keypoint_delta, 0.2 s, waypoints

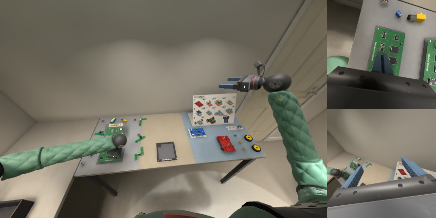R 362 309 574, -66 34 67, 72 1 70, 110. L -389 791 369, -53 85 -5, -9 0 100, 5. Base. Camera 841, 0 67 74, 100 0 0

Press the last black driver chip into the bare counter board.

R500500500 L500500500500500495499500505
